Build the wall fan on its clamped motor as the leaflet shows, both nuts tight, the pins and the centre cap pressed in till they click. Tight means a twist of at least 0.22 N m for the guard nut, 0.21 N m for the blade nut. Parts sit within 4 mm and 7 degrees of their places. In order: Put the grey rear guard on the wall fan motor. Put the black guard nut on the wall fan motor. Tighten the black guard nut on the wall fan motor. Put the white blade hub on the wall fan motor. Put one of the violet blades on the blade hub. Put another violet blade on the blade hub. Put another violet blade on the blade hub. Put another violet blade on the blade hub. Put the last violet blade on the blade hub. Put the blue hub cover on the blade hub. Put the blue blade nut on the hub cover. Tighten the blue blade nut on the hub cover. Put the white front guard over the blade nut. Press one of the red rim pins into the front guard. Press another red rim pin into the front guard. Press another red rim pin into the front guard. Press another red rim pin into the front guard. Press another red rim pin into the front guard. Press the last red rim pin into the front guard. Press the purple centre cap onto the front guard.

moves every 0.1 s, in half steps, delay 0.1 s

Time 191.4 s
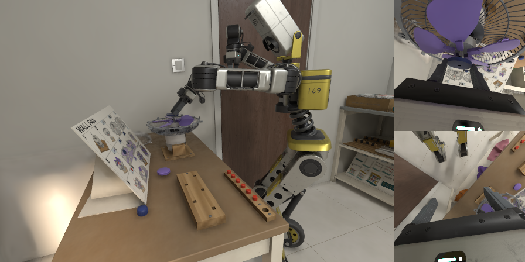C516 R544512495500600500461500408110e563474562 L468544479434572480529500404053e506505418

L500508503
L497508503
L496508502
hold
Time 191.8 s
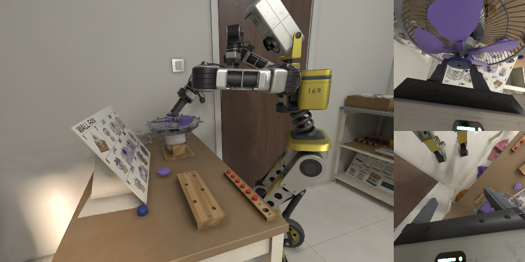C516 R544512495500600500461500408110e563474562 L468544479434572479530500404053e506505418

L499508499
hold
L500512497
L500516497
hold
